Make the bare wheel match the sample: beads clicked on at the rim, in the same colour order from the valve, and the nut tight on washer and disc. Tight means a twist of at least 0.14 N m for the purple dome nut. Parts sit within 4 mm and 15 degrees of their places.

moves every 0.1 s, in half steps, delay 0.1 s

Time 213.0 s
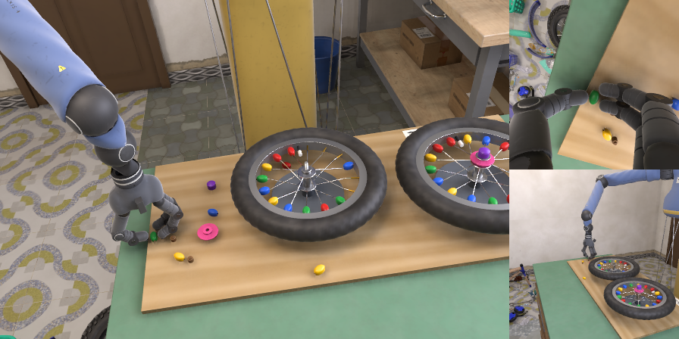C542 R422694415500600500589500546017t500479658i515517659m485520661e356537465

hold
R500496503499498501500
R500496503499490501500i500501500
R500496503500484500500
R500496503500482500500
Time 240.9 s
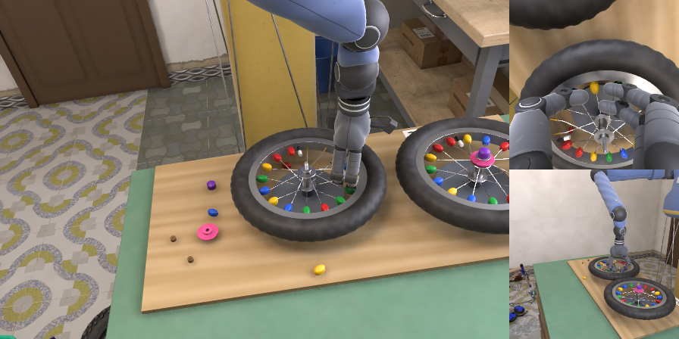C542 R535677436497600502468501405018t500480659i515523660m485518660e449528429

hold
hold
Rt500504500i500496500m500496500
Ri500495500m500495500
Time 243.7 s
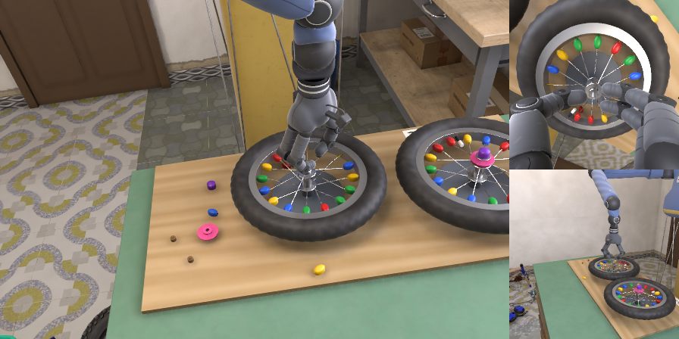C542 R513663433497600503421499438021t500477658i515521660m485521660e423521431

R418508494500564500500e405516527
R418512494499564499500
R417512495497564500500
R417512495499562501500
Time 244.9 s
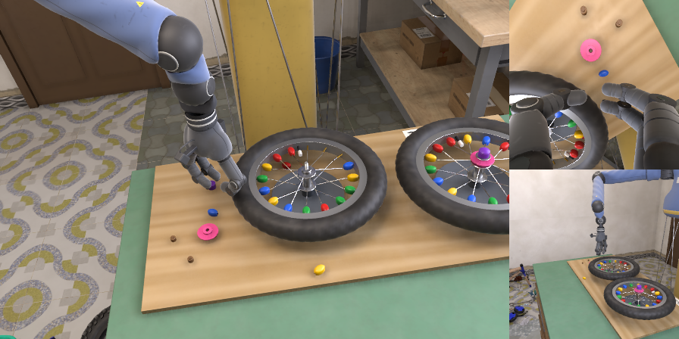C542 R460675428501600501426500567021t500477658i515521660m485521660e370532453

R475558499499520501500e493530510
R486542499497512500500
R496520501
R498506504
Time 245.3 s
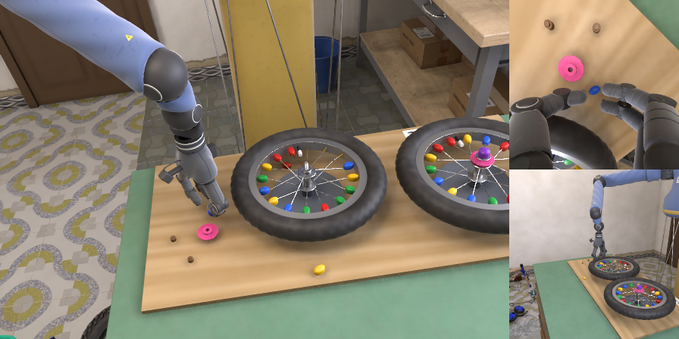C542 R454687428500600501439500579022t500477658i515521660m485521660e368539455

hold
hold
R501504501500502500500
R501512501500504500500
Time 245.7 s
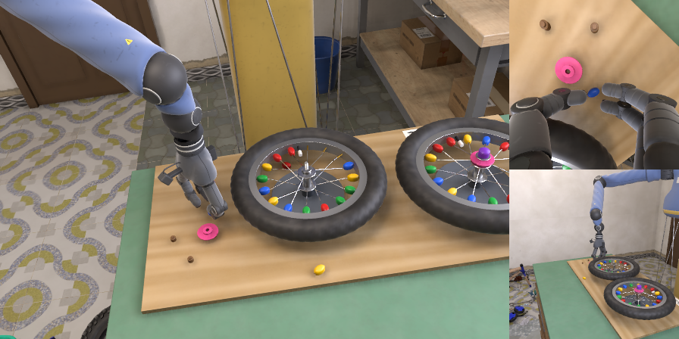C542 R453688428501600500440500580022t500477658i515521660m485521660e368539456

R501516501500504500500
R501514501
R501512501
R503510503
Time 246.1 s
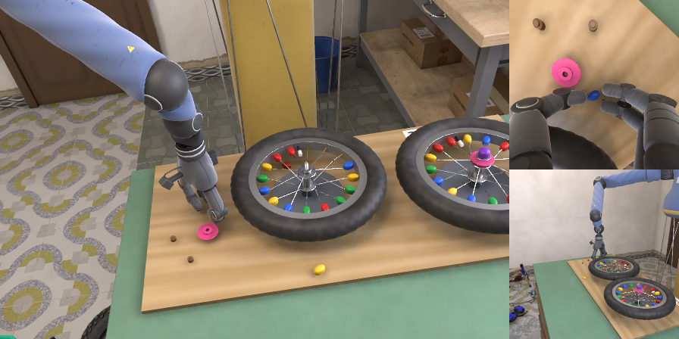C542 R453691428501600500441500581022t500477658i515521660m485521660e369541456

R503508503
R501508501
hold
hold
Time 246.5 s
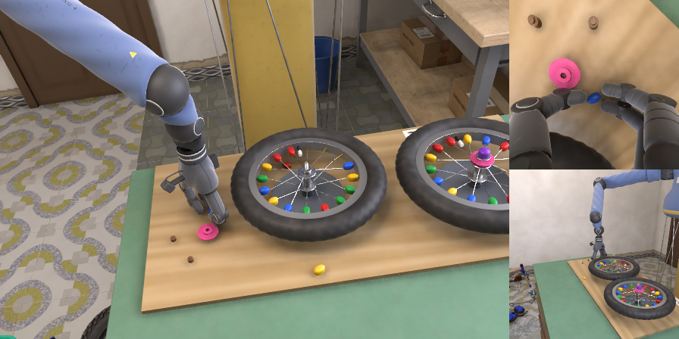C542 R453694428501600500441500581022t500477658i515521660m485521660e369543455

hold
Rt500507500i500495500m500495500
hold
Ri500495500m500495500
Rt500503500i500495500m500495500
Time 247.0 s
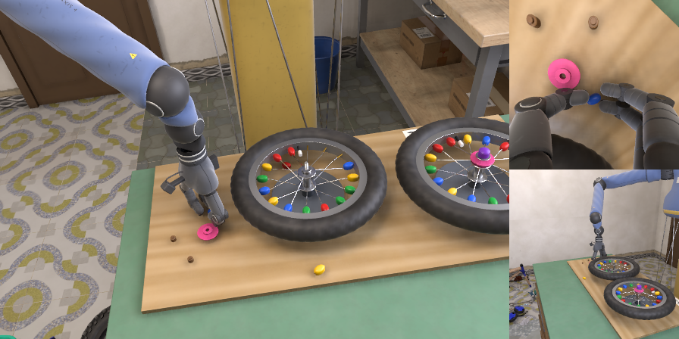C542 R453694428501600500441500581013t500482658i515518660m485518660e369543455

Rt500498500i500495500m500501500
Rt500497500i500495500m500501500
Ri500495500
Ri500495500
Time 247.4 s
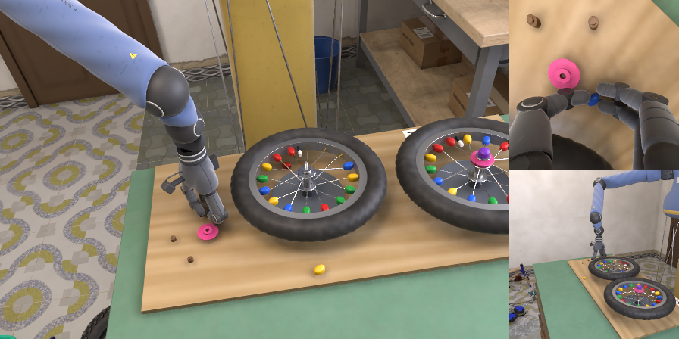C542 R453694428501600500441500581010t500482658i515512660m485517660e369543455

Rt500502500i500500499m500499500
Rt500504499i500499499m500497499
Rt500506500i500498500m500495500
Rt500505500m500495500
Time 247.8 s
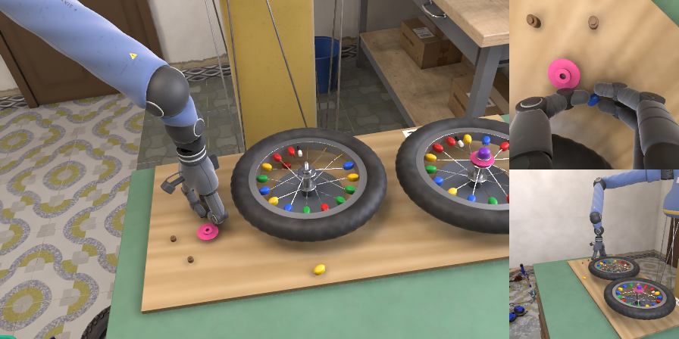C542 R453694428501600500441500581008t500482658i515509660m485517660e369543455

Rt500501500i500501501m500499500
Rt500501498i500500499m500497498
Rt500503497i500499499m500496497
Rt500504497i500498498m500496497
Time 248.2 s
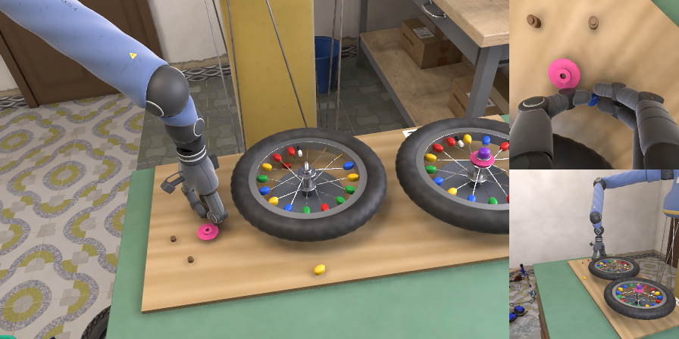C542 R453694428501600500441500581005t500484659i515508660m485515661e369543455

Rt500505497i500497498m500495497
Rt500505498i500498499
Rm500494497
hold
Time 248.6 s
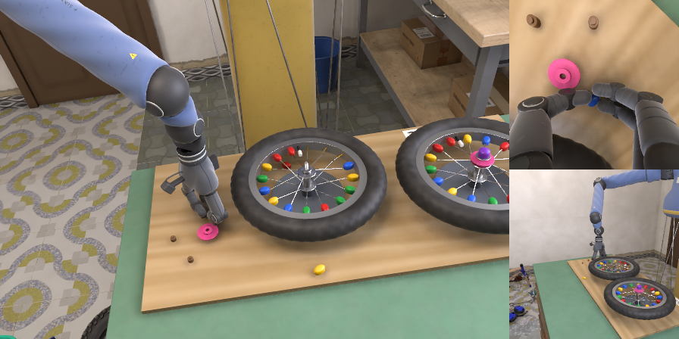C542 R453694428501600500441500581003t500485658i515505658m485516661e369543455

Ri500499500
Rt500502499m500497499
Rt500500499i500501500m500499500
Rt500498500i500502500m500502500
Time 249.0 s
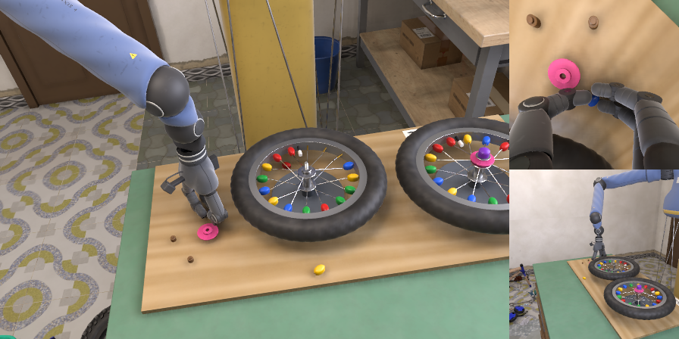C542 R453694428501600500441500581003t500485659i515505658m485516661e369543455

Rt500497500i500504500m500503500
Rt500495500i500507500m500505500
Rt500495500i500512501
Rt500497500i500511502m500501499
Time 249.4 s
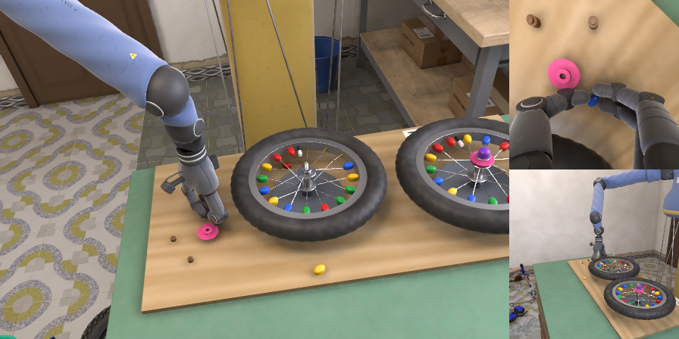C542 R453694428501600500441500581009t500482658i515508658m485519661e369543455

hold
hold
hold
R503498503499504501500
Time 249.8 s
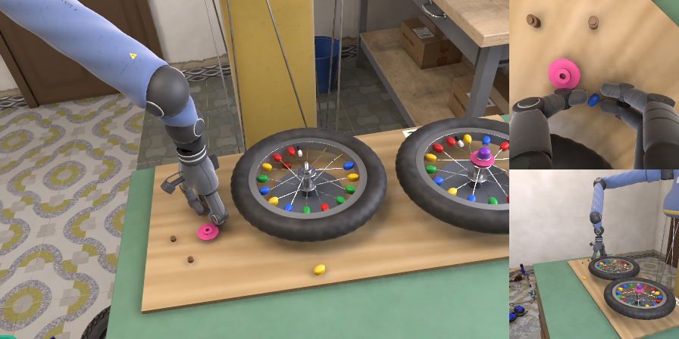C542 R453694428501600500441500581018t500479658i515519660m485520660e369543455

R504498504499506501500
R505496506500508500500
R504496504500508500500
R504496504500508500500
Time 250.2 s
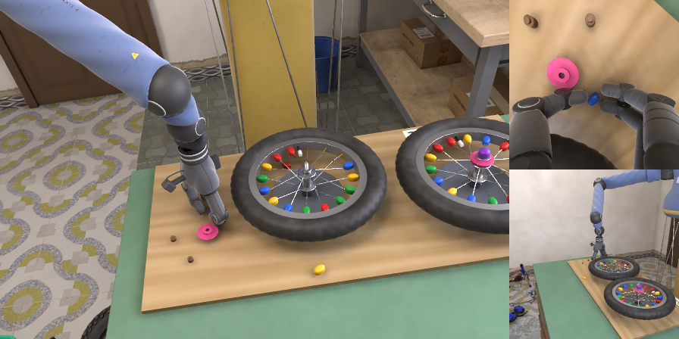C542 R454694428500600500445500584018t500479658i515519660m485520660e370543455

hold
hold
hold
Rt500506500i500496500m500495500
hold
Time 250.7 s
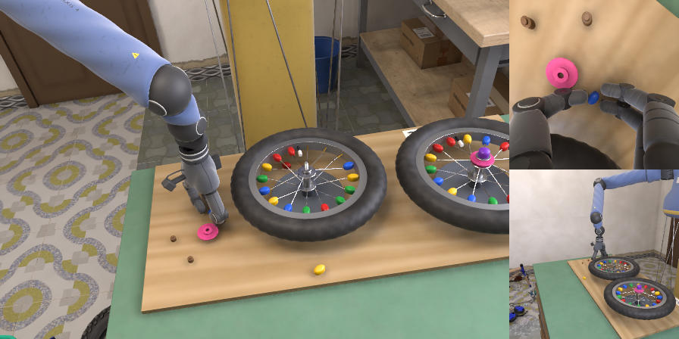C542 R454694428500600500447500585018t500479658i515519660m485520660e370544455

Rt500505500i500495500m500495500
R501498501t500504500i500496500m500495500
Rt500498500i500496500m500499500
Ri500495501m500500499
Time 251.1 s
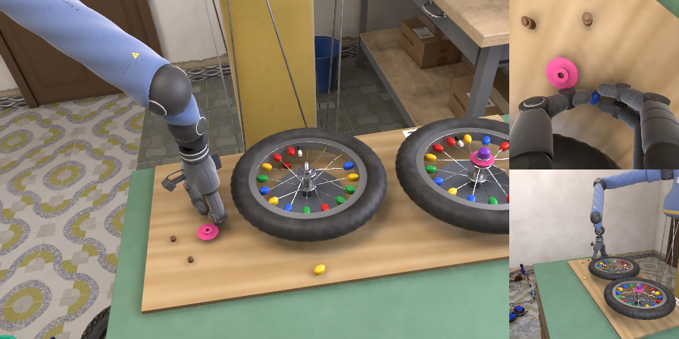C542 R454694428500600500447500585008t500484659i515514660m485515661e370544455

Rm500500499
Ri500495500
Rt500502499i500500499m500499500
Rt500504498i500499498m500497499
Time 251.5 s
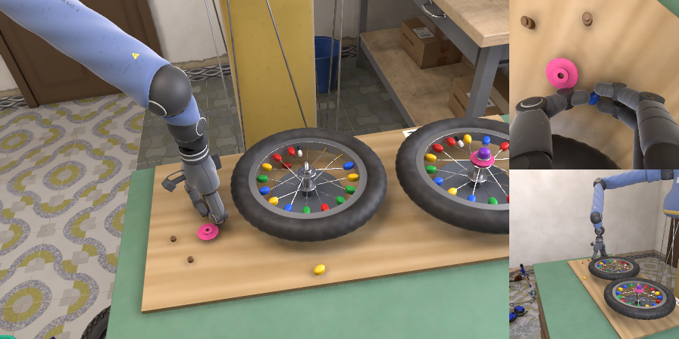C542 R454694428500600500447500585007t500482659i515508660m485515660e370544455

Rt500505500i500498500m500495500
Rt500501500i500500501m500499500
Rt500502499i500499500m500498499
Rt500503497i500498498m500496497
Rt500504497
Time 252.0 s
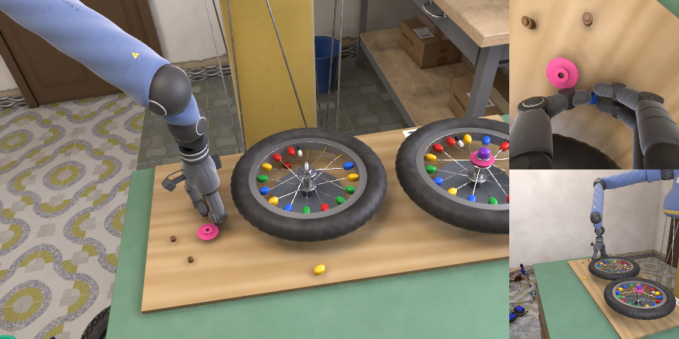C542 R454694428500600500447500585005t500484659i515508660m485515661e370544455

Rt500505498i500497499m500495498
hold
hold
Rm500494497
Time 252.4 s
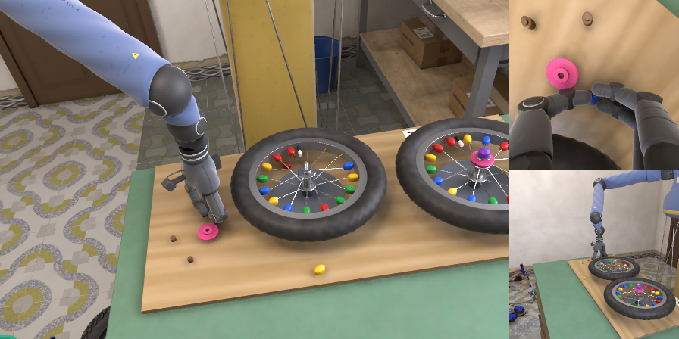C542 R454694428500600500447500585003t500485658i515505658m485515661e370544455

R503490503
R503478503
R507458505500498500500
R512440508500496500500e493468498
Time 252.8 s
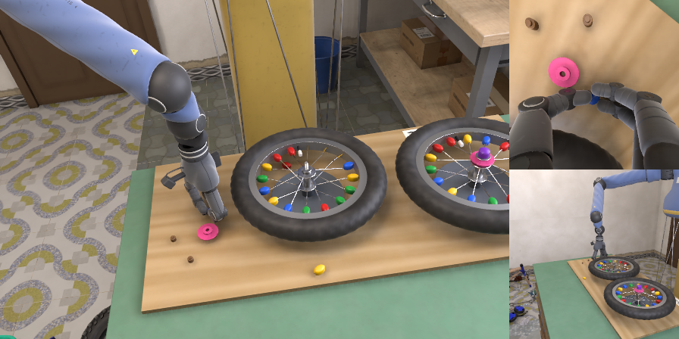C542 R454692428500600500447500585003t500485659i515504658m485516661e369543456

R522426512500492500500e497460494
R535414517501486501500
R553416525500480503500
R574430533500474503500
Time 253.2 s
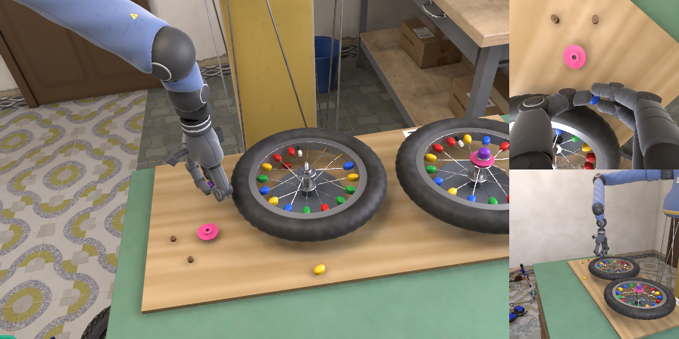C542 R460676431501600500441501581003t500485659i515504658m485516661e368535455

R592456541501466501500
R600480544501462501500e580496451
R603496547500462503500
R604500548500462503500
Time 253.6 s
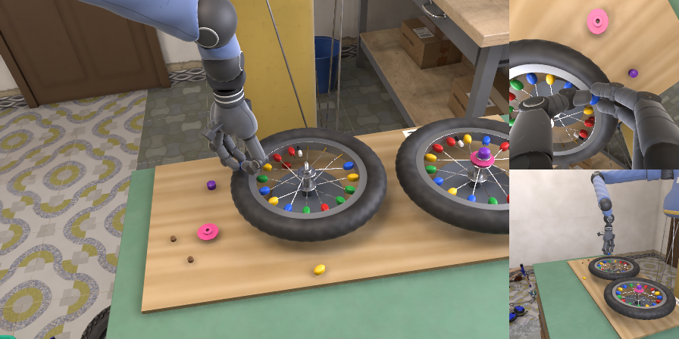C542 R478668439500600499423500564003t500485659i515504658m485516661e381532447

R603504549501462501500
R601504548500462500500e601514462
R601504548499462501500e605512463
R603504547499462501500e609514468
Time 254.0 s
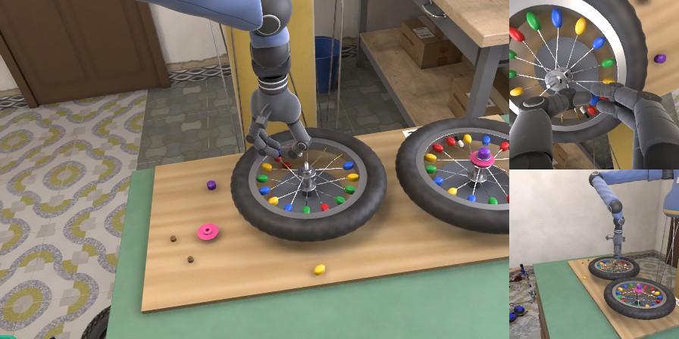C542 R499670449499600499408499540003t500485659i515504658m485515661e402534437

R597504544500464500500e600514476
R585502539499468499500t500505498i500499500m500493497
R568500532499474499500
R553502528500480500500
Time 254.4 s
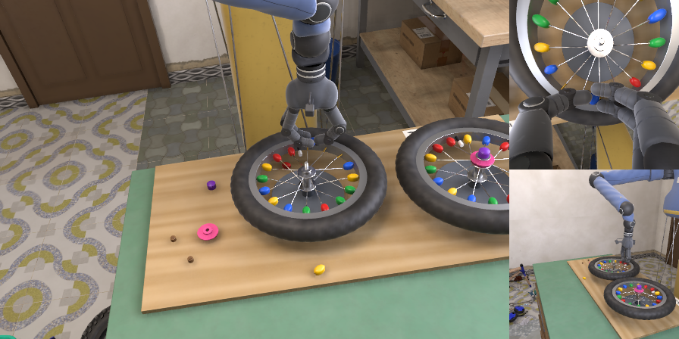C542 R518671458499600498401499516002t500485659i515504658m485516661e425537432

R535500517500488500500
hold
R503498503
R500498503
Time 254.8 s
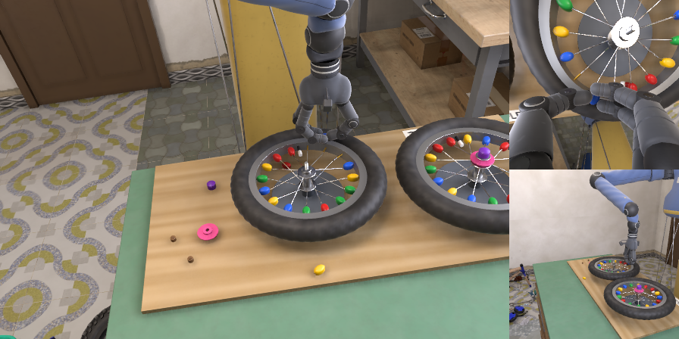C542 R524671460499600498400499509002t500485659i515504658m485516661e433538431

hold
R501502499
R500512494502502496500
R498518491502502493500
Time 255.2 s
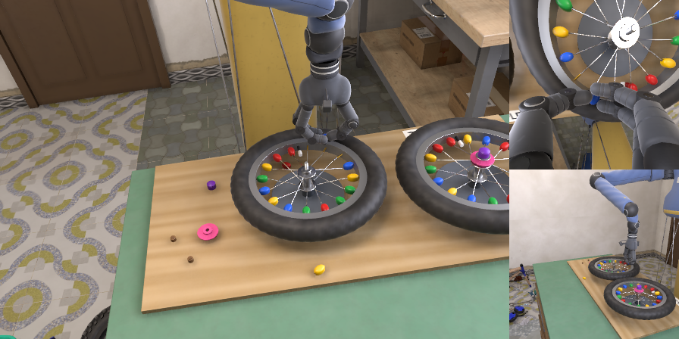C542 R524672460499600498400499509002t500485659i515504658m485516661e433538431

R498518491
R499516496500500497500
R503516500
R501514501m500492496
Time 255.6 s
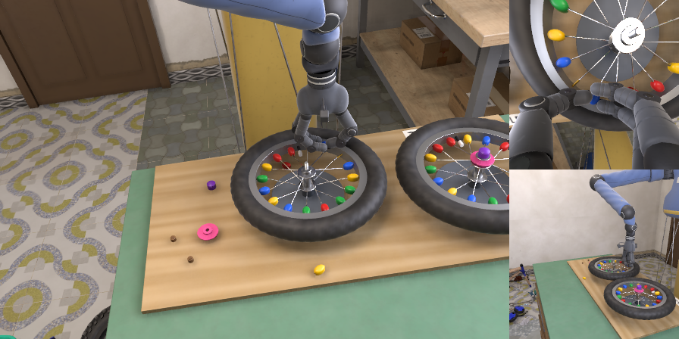C542 R523676458502600499401502510002t500485659i515504658m485516661e429541432

R501510501
R500506503
hold
hold
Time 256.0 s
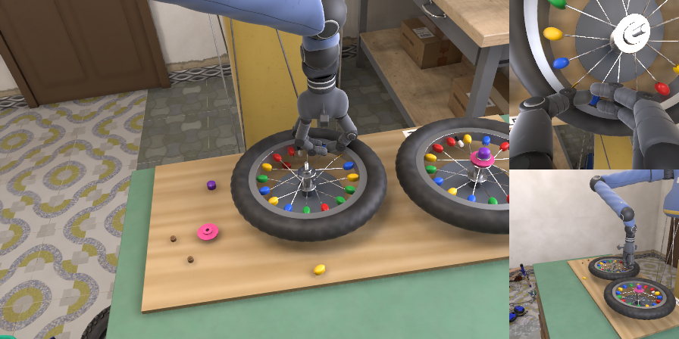C542 R523678458502600499401502510002t500485659i515504658m485516661e429543432

hold
Rt500502499m500496498
Rt500500499m500499500
Rt500498500i500502500m500502500
Rt500497500i500503500m500503500
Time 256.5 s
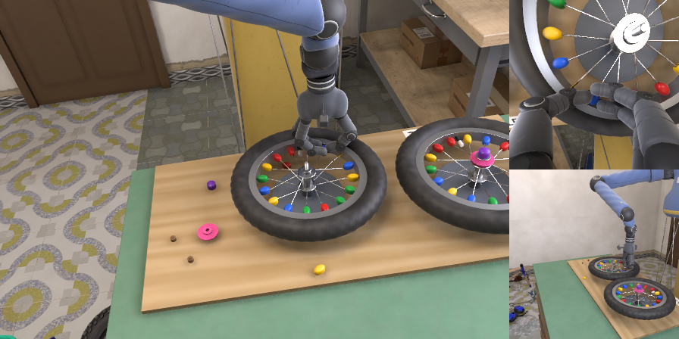C542 R523679458502600499401503510002t500485659i515504658m485516661e429543432

Rt500495500i500507500m500505499
Rt500494500i500512501m500503499
Rm500500499
Ri500507502
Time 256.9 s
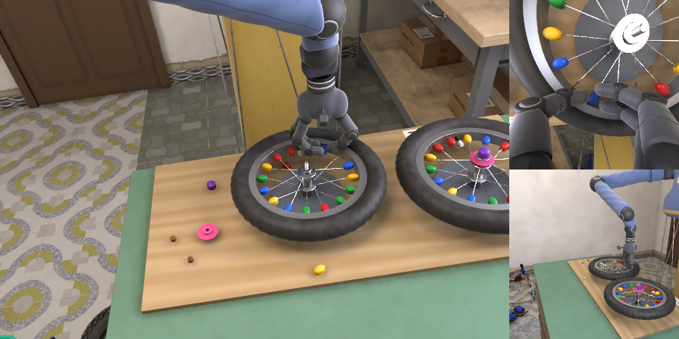C542 R523678458503600499401503510013t500480658i515513659m485520660e428543432

Ri500504501
Rt500498501
R501496501499504501500
R500488500496512504500
R499486499495516507500
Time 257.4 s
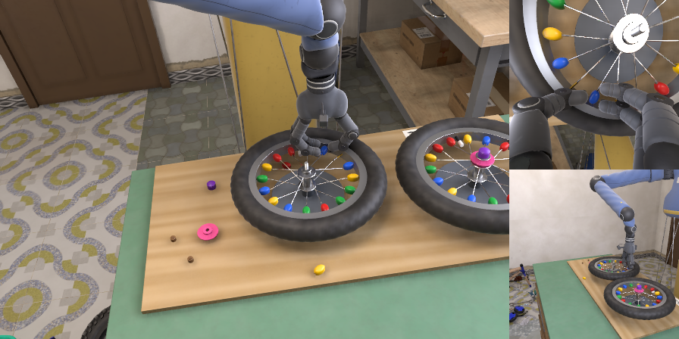C542 R523678458502600499401503511017t500479658i515518660m485519660e428543432

R499490499494518508500t500502500
R499496499495514507500
hold
Rt500501500
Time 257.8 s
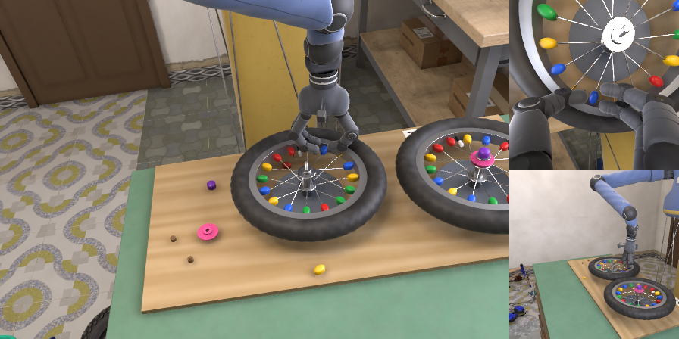C542 R523677457498600495403499522017t500479659i515518660m485519660e433543431

hold
Rt500505500i500495500m500495500
hold
Rt500505500i500495500m500495500
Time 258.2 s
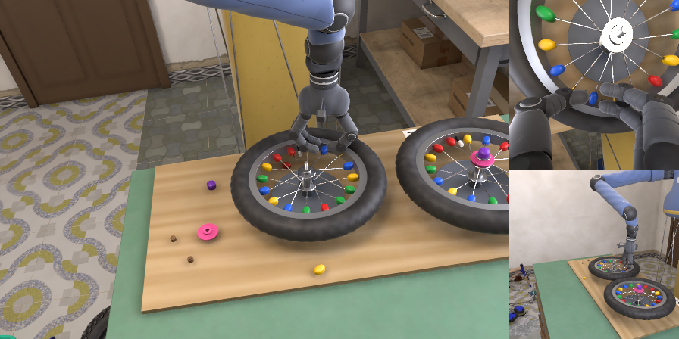C542 R523677457497600495403498523014t500481659i515517660m485518660e433542431

Rt500504500i500495500m500495500
Rt500503500i500495500m500495500
Rt500504500i500495500m500495500
Rt500504500i500496500m500495500
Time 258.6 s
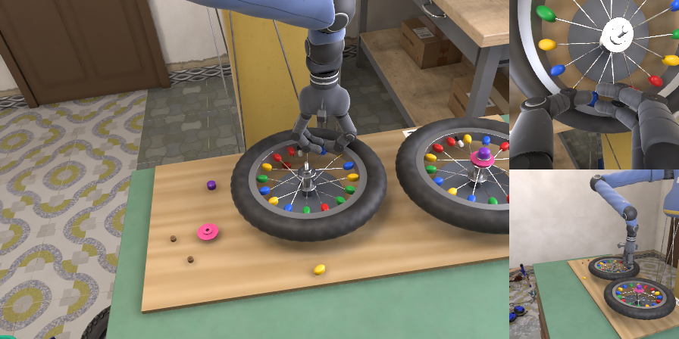C542 R523677457497600495403498523002t500487659i515511660m485511660e433542431

Rt500504500i500497500
R501502501t500501499i500498499m500498499
R500510503t500503498i500497499m500497499
R500516503t500504497i500496498m500496498
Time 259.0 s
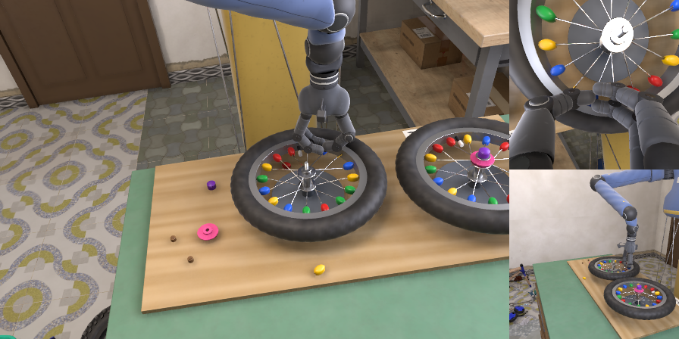C542 R523677457497600495403498523000t500491659i515507660m485507660e433543431

R503516503e501510501
R503518503e503506500
R503518503e501510501
hold
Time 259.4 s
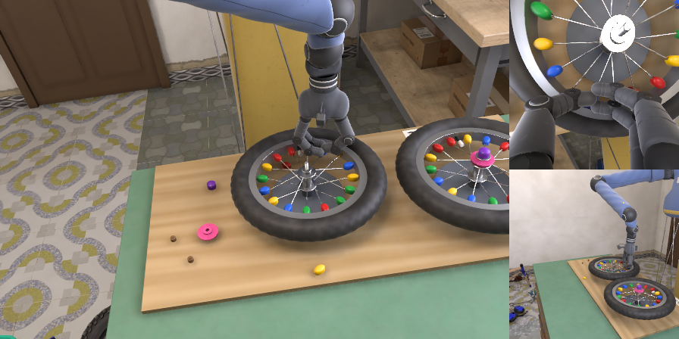C542 R522679457497600495403498523000t500493656i515505659m485506657e433543431

R503516503
hold
hold
R503496500t500500501i500499500m500499502
R502476496t500494502i500506501m500505503
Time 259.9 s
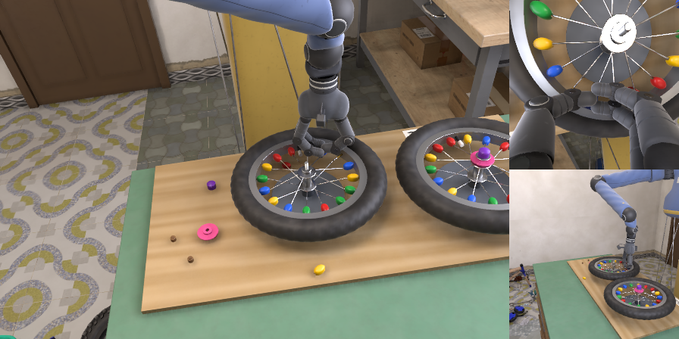C542 R522679457497600496403498522000t500493656i515505659m485506656e433543431

R501454477497496500500t500487503i500513501m500513503
R496438457499492499500t500485504m500515502
R490436433500488500500t500490501i500511501
R487446415503486500500
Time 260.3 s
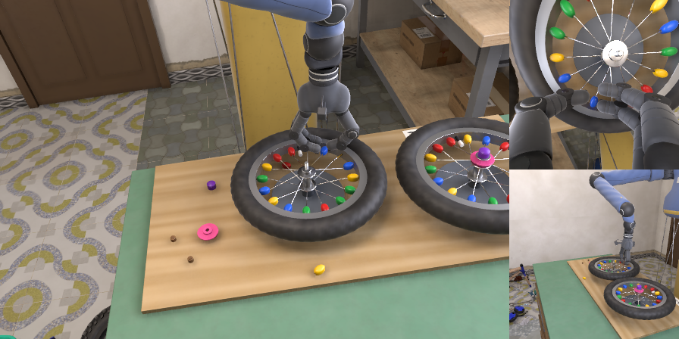C542 R522670450498600495402499519015t500479660i515516660m485518660e430537431

R489464399503484500500
R489486393503484500500e474474502
R487502392501484499500e487482501
R487510392501482499500
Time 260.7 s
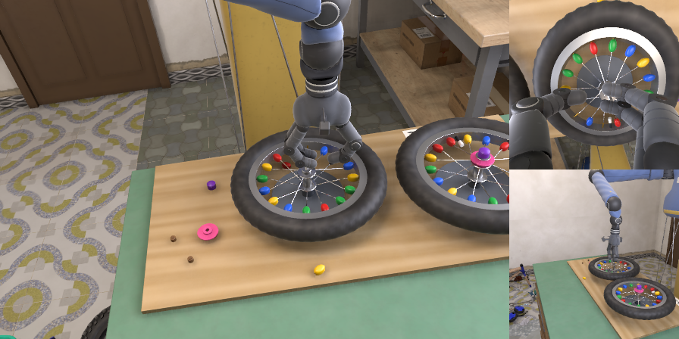C542 R519664429499600497400499507022t500477659i515521661m485521660e424529431

R486514393500482500500
R486514393500482500500
R487518395501482499500
R487520395501484499500
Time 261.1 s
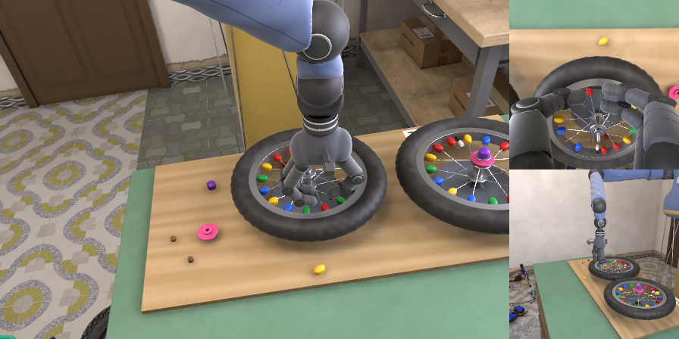C542 R517668406499600499400499494022t500477659i515521661m485521660e425528431

R487530400499484499500
R489544412499486499500
R493560439500490500500
R496568466499494501500
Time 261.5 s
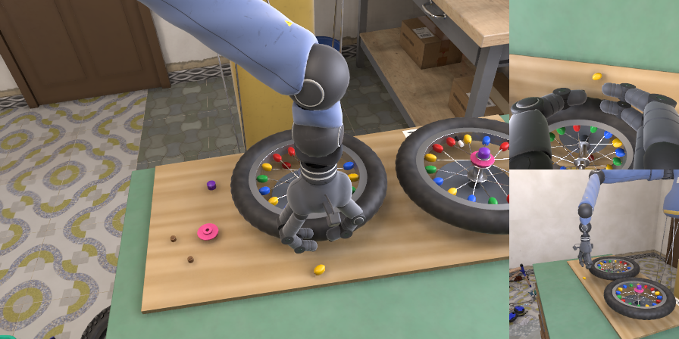C542 R514676385500600501401501483022t500477659i515521661m485521660e431531430

R499560487
R501544499
R501522504
R500508506
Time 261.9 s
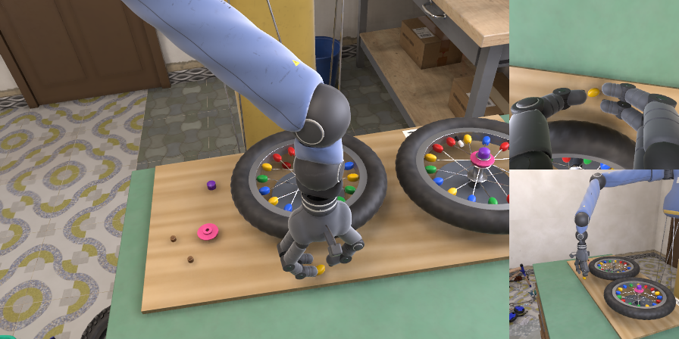C542 R514688382500600501402500481022t500477659i515521661m485521660e437539430

hold
hold
R503506503
R504512504500498500500
